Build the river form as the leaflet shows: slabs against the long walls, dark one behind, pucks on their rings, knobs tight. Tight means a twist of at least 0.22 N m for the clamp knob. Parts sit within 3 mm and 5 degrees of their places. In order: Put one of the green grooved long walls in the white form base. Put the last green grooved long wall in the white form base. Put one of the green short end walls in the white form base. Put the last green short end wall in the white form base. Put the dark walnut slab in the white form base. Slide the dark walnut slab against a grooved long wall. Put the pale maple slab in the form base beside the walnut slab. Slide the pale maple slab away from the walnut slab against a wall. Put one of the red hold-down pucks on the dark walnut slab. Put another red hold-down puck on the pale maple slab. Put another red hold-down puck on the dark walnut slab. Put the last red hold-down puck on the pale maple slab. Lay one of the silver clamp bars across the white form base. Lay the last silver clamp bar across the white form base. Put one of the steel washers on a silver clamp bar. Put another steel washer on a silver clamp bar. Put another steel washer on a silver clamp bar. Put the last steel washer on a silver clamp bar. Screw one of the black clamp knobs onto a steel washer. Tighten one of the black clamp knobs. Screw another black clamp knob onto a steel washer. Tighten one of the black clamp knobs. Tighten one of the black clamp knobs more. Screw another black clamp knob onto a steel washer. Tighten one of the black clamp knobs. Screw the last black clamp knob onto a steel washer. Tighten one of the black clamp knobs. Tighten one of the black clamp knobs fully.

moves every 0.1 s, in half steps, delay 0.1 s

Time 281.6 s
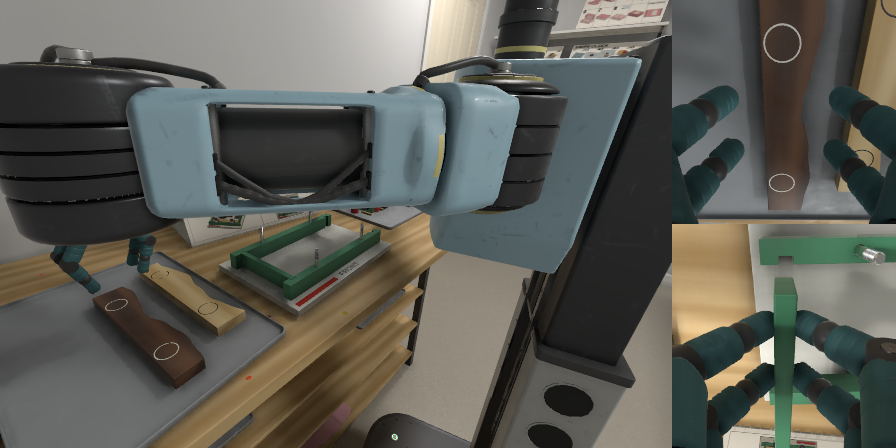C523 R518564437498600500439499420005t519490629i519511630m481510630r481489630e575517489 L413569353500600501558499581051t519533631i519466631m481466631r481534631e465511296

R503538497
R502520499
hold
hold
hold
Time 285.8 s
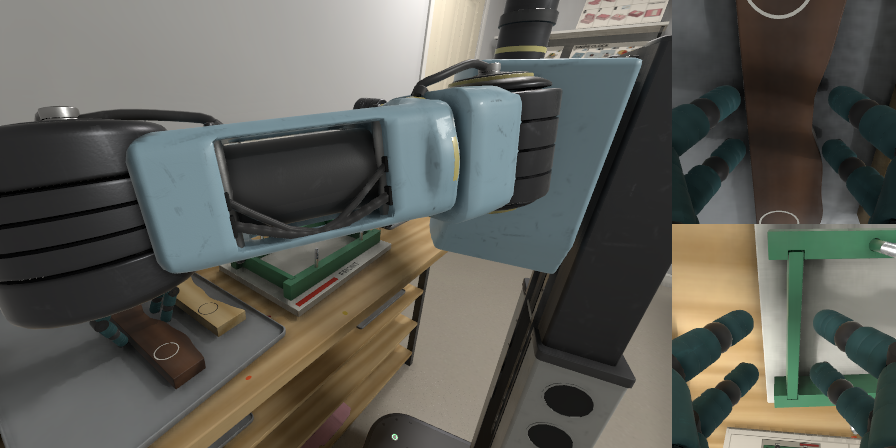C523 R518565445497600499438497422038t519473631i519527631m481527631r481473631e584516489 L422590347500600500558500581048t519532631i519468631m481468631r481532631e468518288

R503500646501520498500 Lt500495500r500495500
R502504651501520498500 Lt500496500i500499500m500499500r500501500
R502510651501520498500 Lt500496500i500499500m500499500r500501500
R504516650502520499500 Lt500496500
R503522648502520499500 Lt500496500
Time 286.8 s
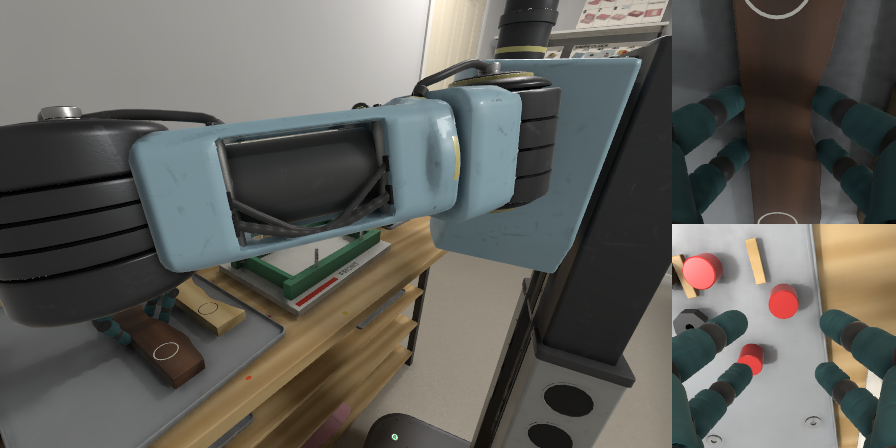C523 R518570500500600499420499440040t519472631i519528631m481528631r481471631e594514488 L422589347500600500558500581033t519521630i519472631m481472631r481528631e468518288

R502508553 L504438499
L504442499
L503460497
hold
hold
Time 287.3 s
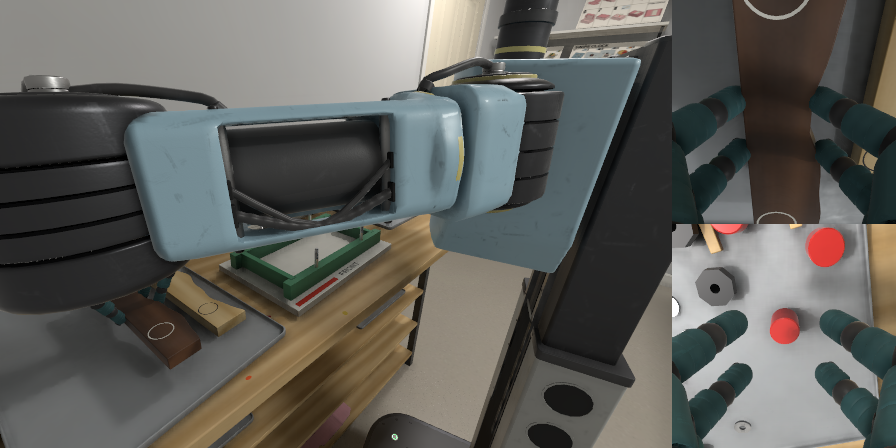C523 R518572512500600500417500445040t519472631i519528631m481528631r481471631e591515489 L422579347500600500558500581032t519520630i519472631m481472631r481527631e468515286

R501500498
hold
L502498499
L505490503500502500500
L511476509500506500500
L522454521500514500500
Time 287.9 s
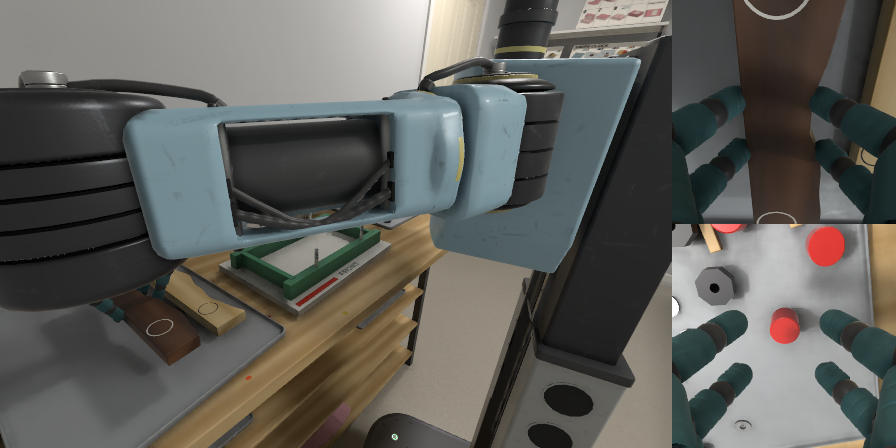C523 R518572511500600500417500445040t519472631i519528631m481528631r481471631e591515489 L422578347500600500558500581032t519520630i519472631m481472631r481527631e468514286

L537428538500526500500
L553418558500538500500e489470520
L571426576500550500500e488470532
L583448591500558500500
L591470599500564500500
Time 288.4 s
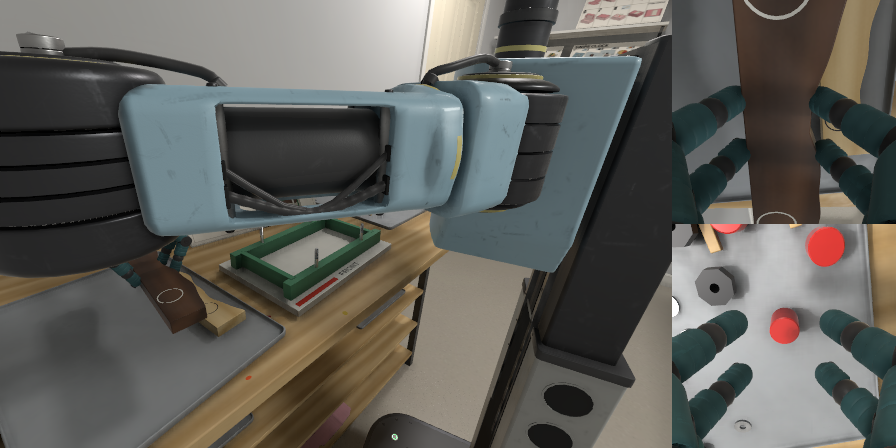C523 R518572511500600500417500445040t519472631i519528631m481528631r481471631e591515489 L431565357499600500575501567032t519520630i519472631m481472631r481527631e467509290

L595486605500568500500
L597494606500568500500
L597498606500568500500t500471485m500548471
L597498606500568500500
L597498606500568500500
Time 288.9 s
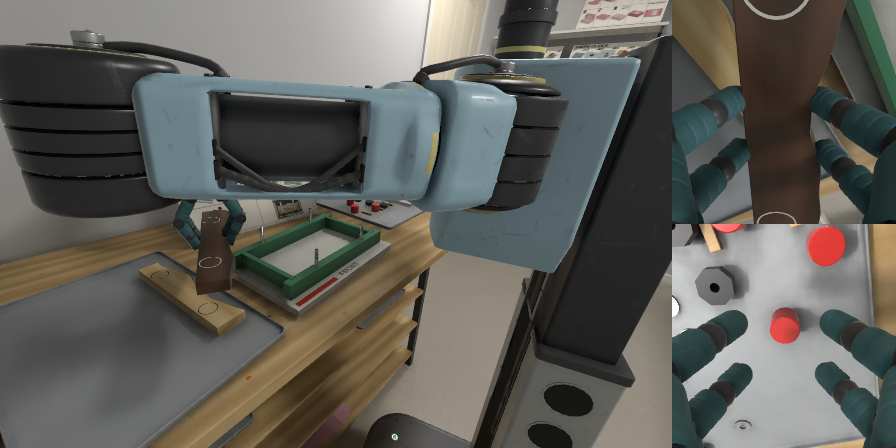C523 R518572512500600500417500445040t519472631i519528631m481528631r481471631e591515489 L449563378498600499596502527032t519520630i519472631m481472631r481527631e463509304

L597498604500570500500
L597498604499570498500
L597498604499568498500e509492609
L597498604500568500500e517494616
L597498604500568500500e525494615
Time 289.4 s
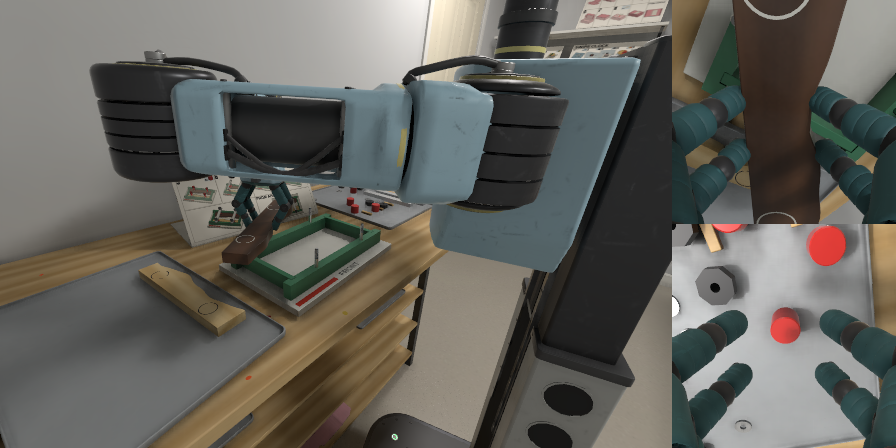C523 R518572512500600500417500445040t519472631i519528631m481528631r481471631e591515489 L468563399499600499598501479032t519520630i519472631m481472631r481527631e463508326

L591502598500564500500
L579508584500556500500
L561524562500542500500
L540546539500528500500
L519560518
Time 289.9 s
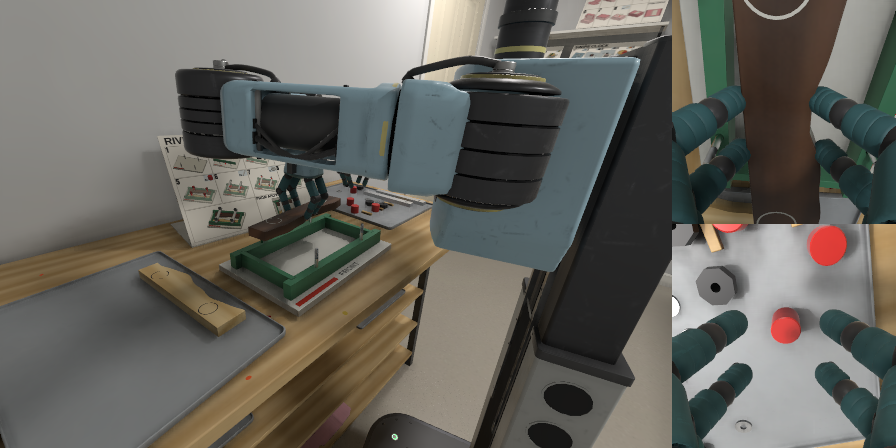C523 R518572512500600500417500445040t519472631i519528631m481528631r481471631e591515489 L483564416498600498584501445032t519520630i519472631m481472631r481527631e468508342

L508562506
L502550499
L501530498
L501512498502500501500
hold
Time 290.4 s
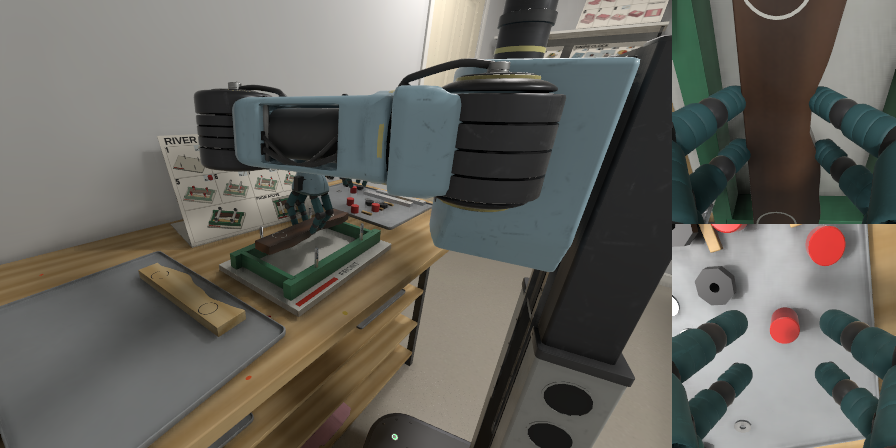C523 R518572512500600500417500445040t519472631i519528631m481528631r481471631e591515489 L485575419498600498580500440032t519520630i519472631m481472631r481527631e470513345

L501498496
hold
R501498498
hold
L501506496
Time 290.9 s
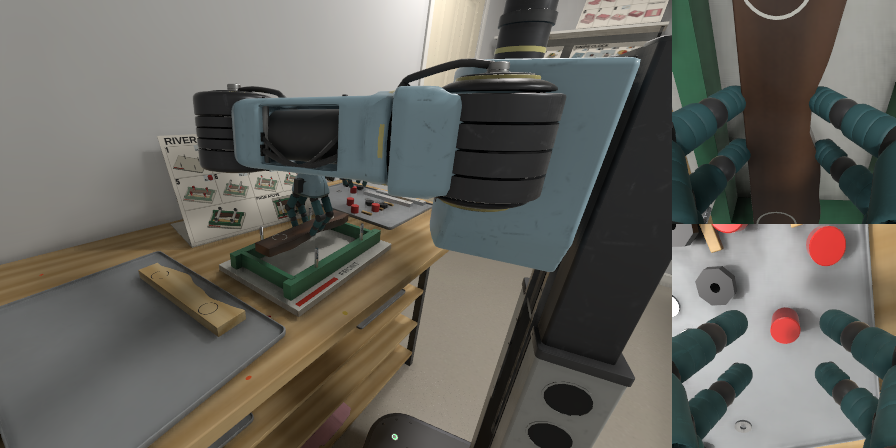C523 R518572512500600500417500445040t519472631i519528631m481528631r481471631e591515489 L485576419497600499580501440032t519520630i519472631m481472631r481527631e470514345

L501514496
L501518496
L501518496
L501516496
L501514496t500472486i500548471
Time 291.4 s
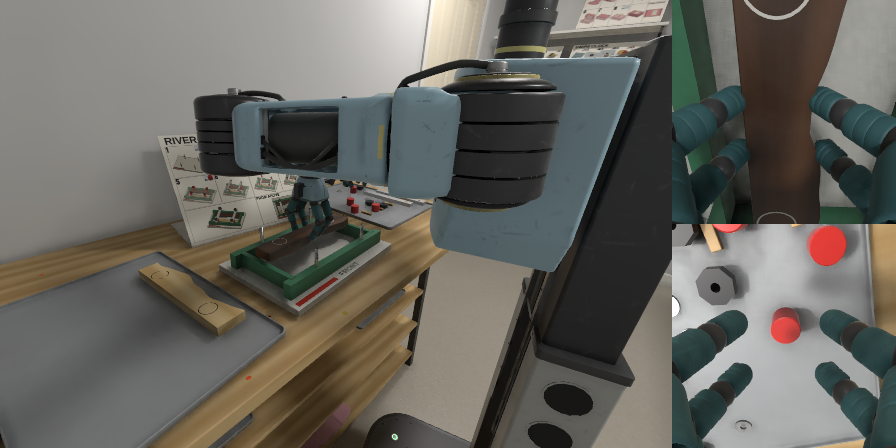C523 R518572512500600500417500445040t519472631i519528631m481528631r481471631e591515489 L485579419498600499580501440032t519520630i519472631m481472631r481527631e470515345

L501510498
L501504498
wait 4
L501498496
L499498496
hold
hold
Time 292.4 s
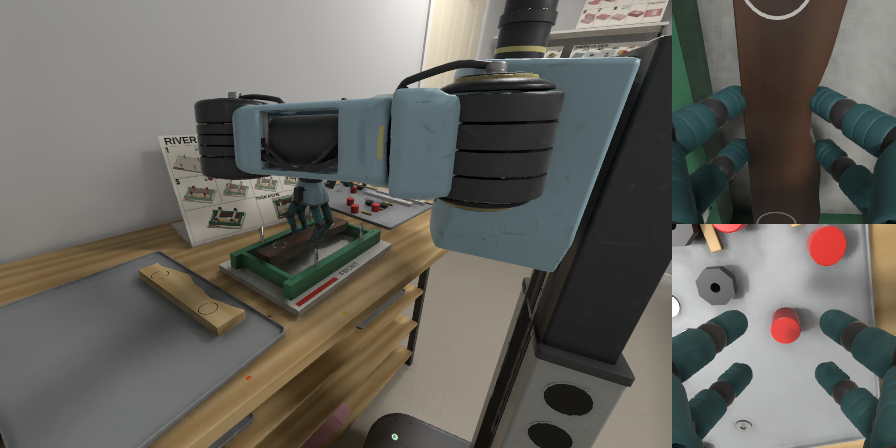C523 R518572512500600500417500445040t519472631i519528631m481528631r481471631e591515489 L485580418497600499580501440032t519520630i519472631m481472631r481527631e470516344

L501498496
hold
hold
L501508498
L501518498
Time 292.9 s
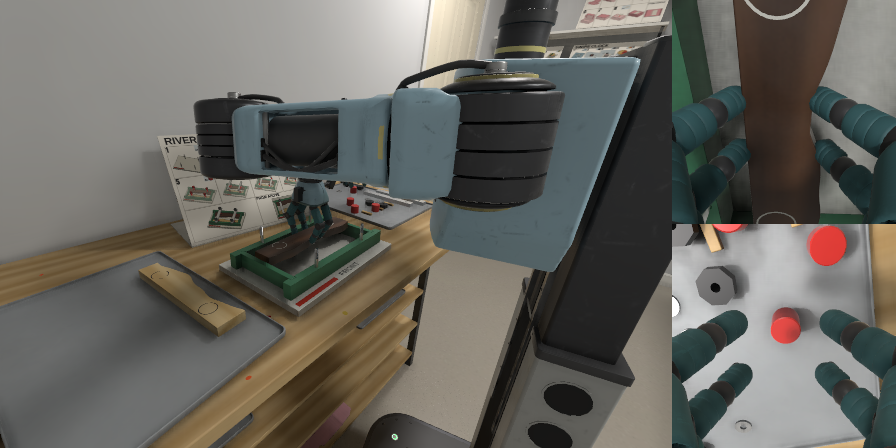C523 R518572512500600500417500445040t519472631i519528631m481528631r481471631e591515489 L485580418497600499580501440032t519520630i519472631m481472631r481527631e470516344

L501530498
L501532498
L503530497
L503522497
L501512498
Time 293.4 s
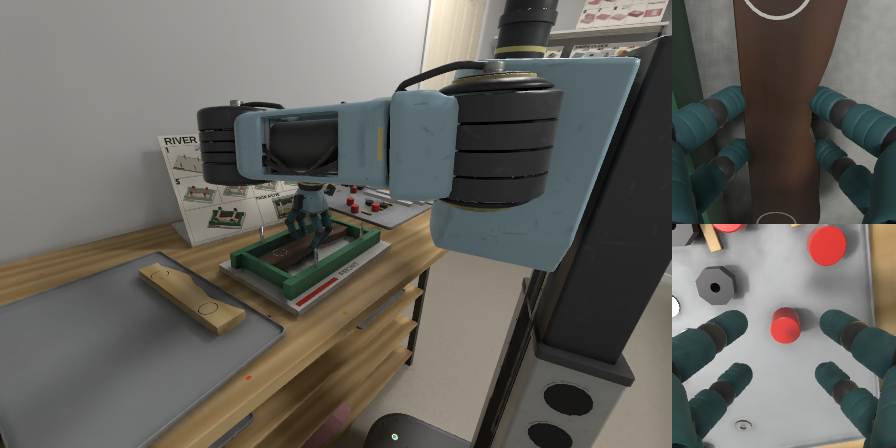C523 R518572512500600500417500445040t519472631i519528631m481528631r481471631e591515489 L485586418498600499580501440032t519520630i519472631m481472631r481527631e470519345

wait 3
L501502498t500478491i500539481m500539481r500463483
Lt500492497i500514496m500515496r500486496
Lt500501500i500499500m500499500r500501500
Lt500503500i500497500m500497500r500503500
Lt500504500i500495500m500495500r500504500
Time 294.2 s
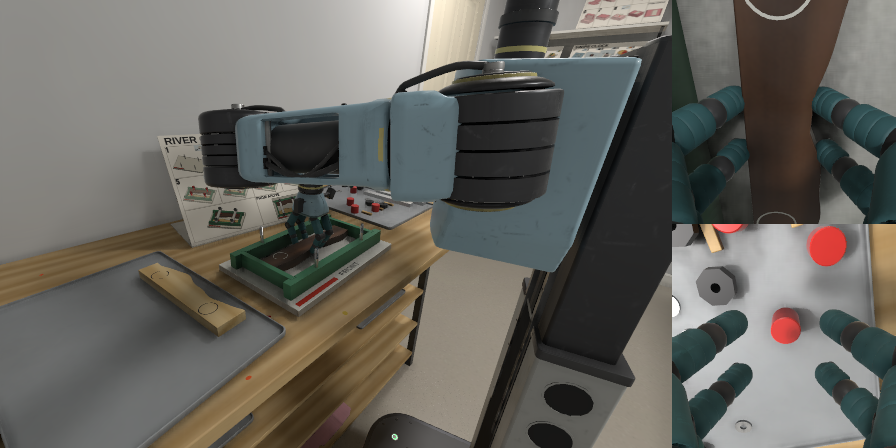C523 R518572512500600500417500445040t519472631i519528631m481528631r481471631e591515489 L485587418497600499580502440036t519522630i519470631m481470631r481529631e470519345

Lt500512501i500492500m500492500r500508500
Li500494500m500494500
Li500499500m500499500r500502500
Lt500502500
hold
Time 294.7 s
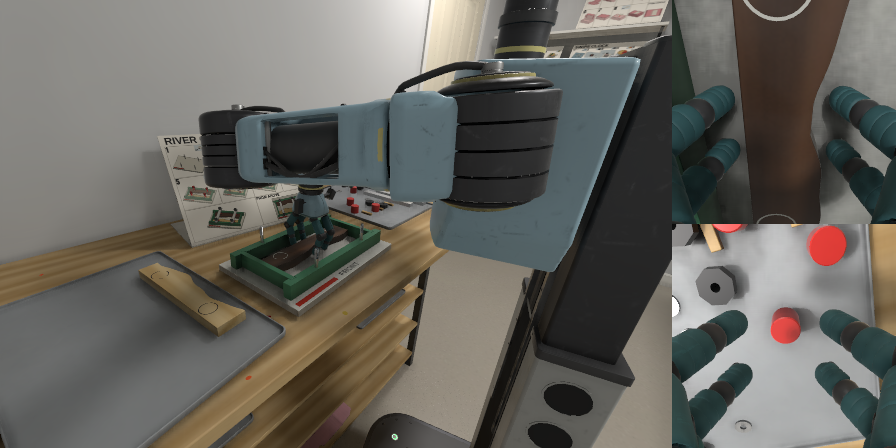C523 R518572512500600500417500445040t519472631i519528631m481528631r481471631e591515489 L485587418497600499580501440053t519534631i519465631m481464631r481535631e470519345

L499498498502500501500
L499494498510500514500
L496490499519500526500
L494486502526502536500
L493484504531502539500
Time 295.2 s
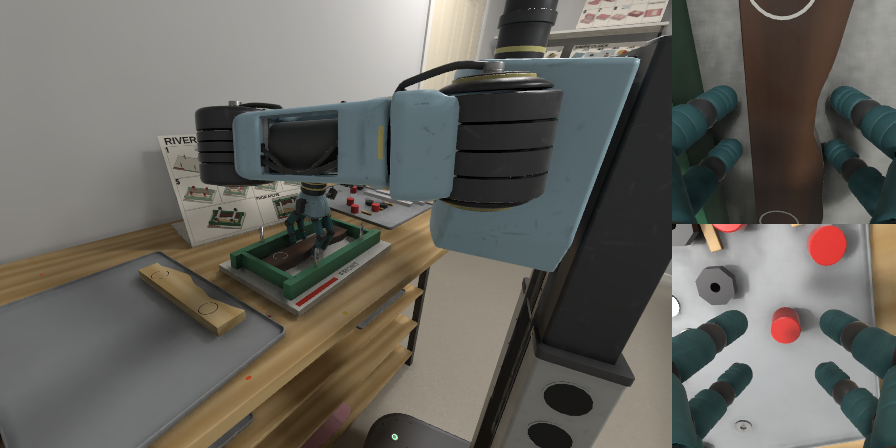C523 R518572512500600500417500445040t519472631i519528631m481528631r481471631e591515489 L484586419487599507579515441052t519534631i519465631m481465631r481535631e469517343

L491484506532502541500
L488486508531500539500
L483490513522500529500
L478494516r500499500
L478498516r500499500
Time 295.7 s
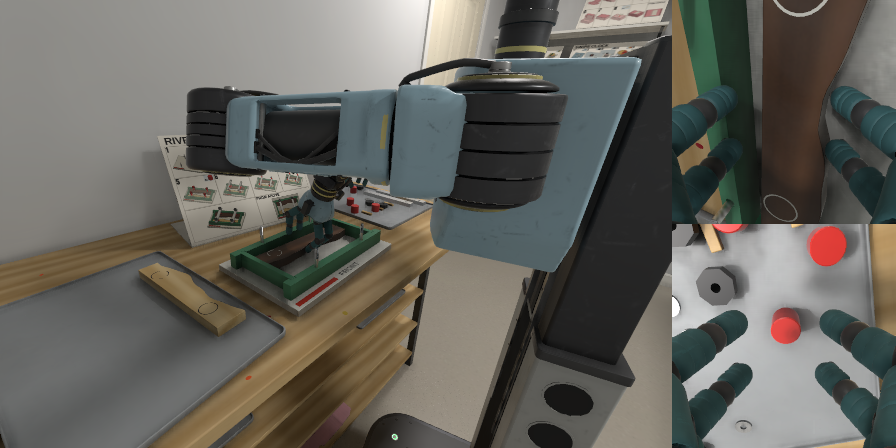C523 R518572512500600500417500445040t519472631i519528631m481528631r481471631e591515489 L481584422465590524572543445052t519534631i519466631m481465631r481535631e468514342

L482498511r500499501
hold
L496498501r500498501
hold
hold
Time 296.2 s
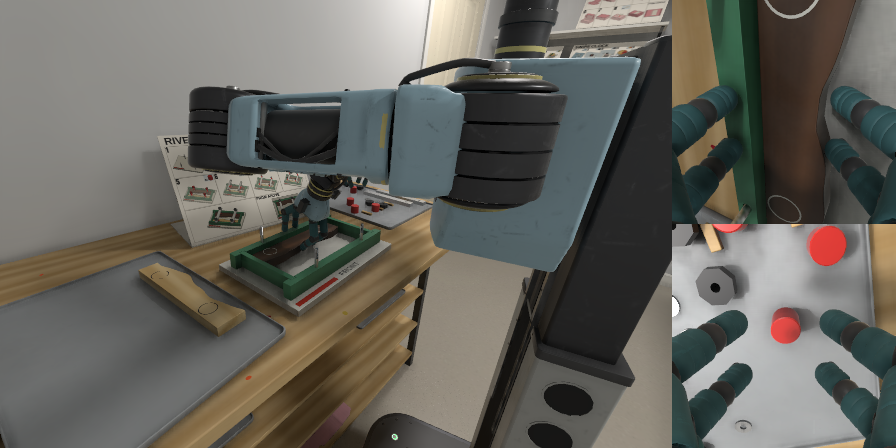C523 R518572512500600500417500445040t519472631i519528631m481528631r481471631e591515489 L478584423464590524572543446052t519534631i519466631m481465631r481535632e468514342

hold
L498500499
L496500501r500498499
hold
hold
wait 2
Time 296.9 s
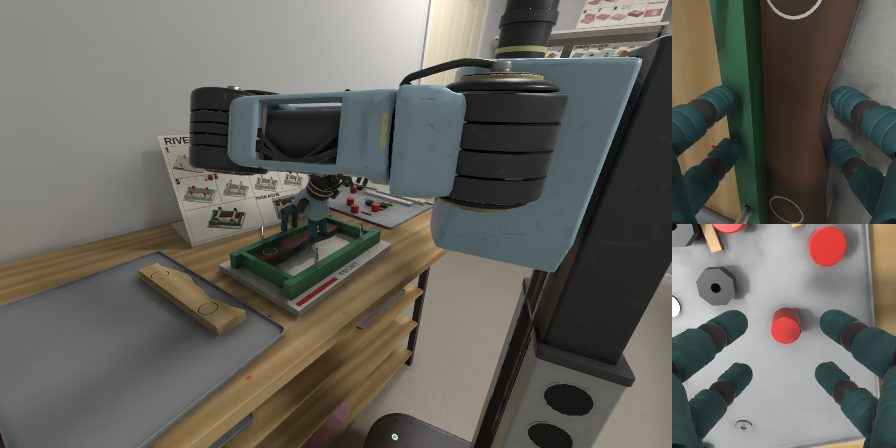C523 R518572512500600500417500445040t519472631i519528631m481528631r481471631e591515489 L478584424464590524572543446052t519534631i519466631m481465631r481536631e469514342

L498500499r500496499
L496500501r500495500
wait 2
Lr500493500
L498500499
Lr500492500
hold
L499494498r500491499
L503484495
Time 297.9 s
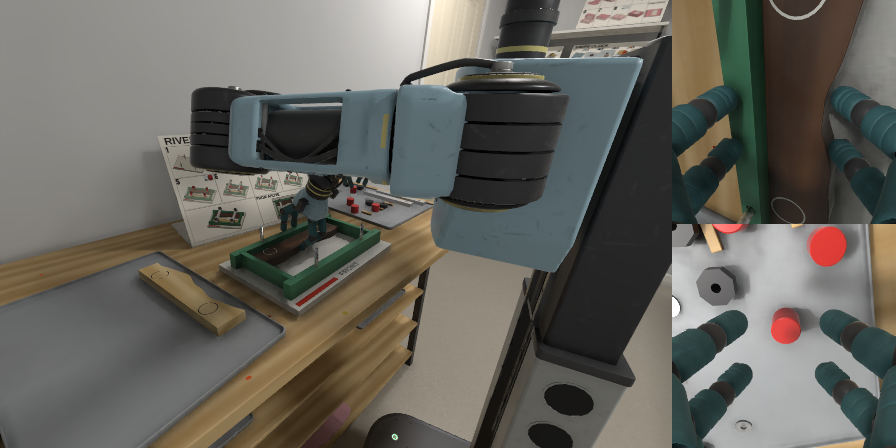C523 R518572512500600500417500445040t519472631i519528631m481528631r481471631e591515489 L478584424464590524572543446052t519534631i519466631m481465631r481537631e469514342

L505468495r500490499
L503448495499500496500
L499438496490500486500
L498440499480500472500r500499500
L498446499470500458500r500505500
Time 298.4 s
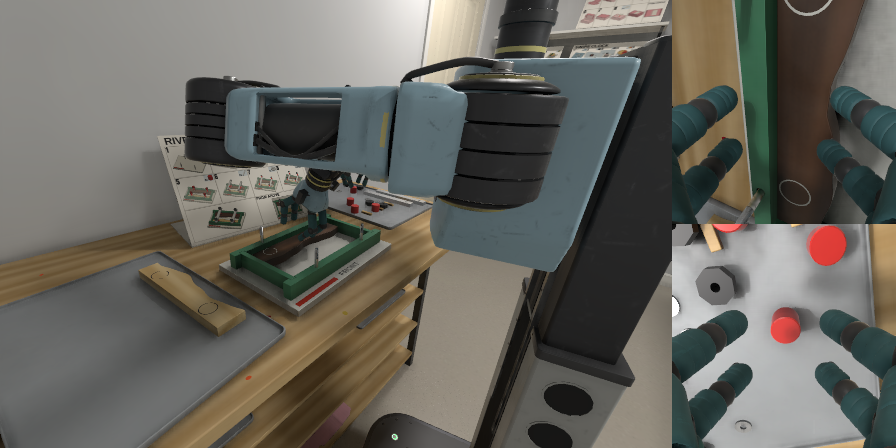C523 R518572512500600500417500445040t519472631i519528631m481528631r481471631e591515489 L478576424468592522574539445052t519534631i519466631m481465631r481528630e468510342

L498454501466500451500
L498460501468500453500
L500470500475502461500
L499474496484500473500
L494472491492494486500
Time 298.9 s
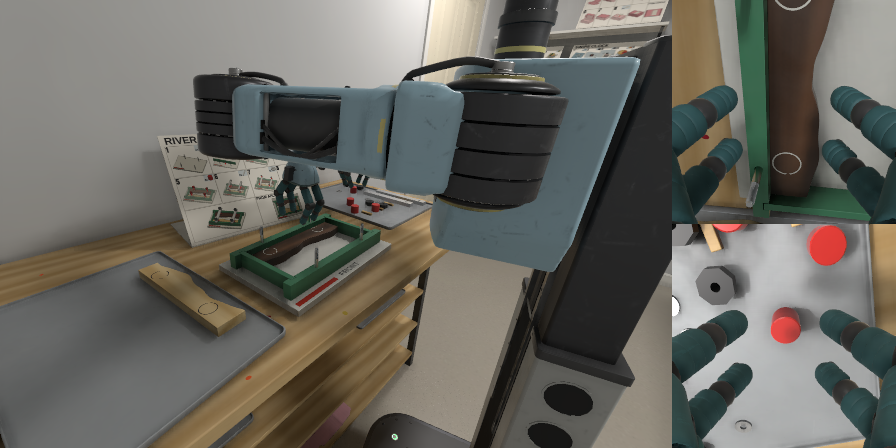C523 R518572512500600500417500445040t519472631i519528631m481528631r481471631e591515489 L478568424496600502580505440052t519534631i519466631m481465631r481533630e470510346

L475472476498480494500t500504500i500496500m500497500r500505500
L446480455500458500500r500505500
L418488433500436500500m500497500r500504500
L396494416500420500500
L386498409500412500500
